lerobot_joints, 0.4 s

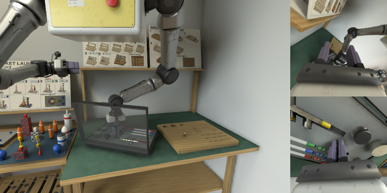R joints 41 8 -122 94 33 -67 -96, 177 11 47, 0 0 -100, -49 87 0, 5. L joints -37 18 23 131 114 -66 -50, 255 250 391, 47 -88 0, -76 -41 50, 47. Torso joints 766. Base. Camera -562 -199 422, 97 7 -22, 7 -100 2
{"right_j1.pos": 41.4, "right_j2.pos": 8.3, "right_j3.pos": -122.1, "right_j4.pos": 93.8, "right_j5.pos": 33.2, "right_j6.pos": -66.8, "right_j7.pos": -96.3, "right_grip.pos": 6, "left_j1.pos": -37.3, "left_j2.pos": 18.2, "left_j3.pos": 23.3, "left_j4.pos": 131.4, "left_j5.pos": 114.4, "left_j6.pos": -66.5, "left_j7.pos": -50.2, "left_grip.pos": 50, "t1.pos": 766.3, "forward.pos": 0.0, "left.pos": 0.0, "turn_left.pos": 0.0}

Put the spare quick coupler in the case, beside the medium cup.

{"right_j1.pos": 41.8, "right_j2.pos": 8.6, "right_j3.pos": -122.0, "right_j4.pos": 94.8, "right_j5.pos": 33.3, "right_j6.pos": -67.3, "right_j7.pos": -96.0, "right_grip.pos": 21, "left_j1.pos": -37.3, "left_j2.pos": 18.2, "left_j3.pos": 23.2, "left_j4.pos": 131.4, "left_j5.pos": 114.4, "left_j6.pos": -66.5, "left_j7.pos": -50.3, "left_grip.pos": 50, "t1.pos": 766.3, "forward.pos": 0.1, "left.pos": 0.0, "turn_left.pos": 0.0}
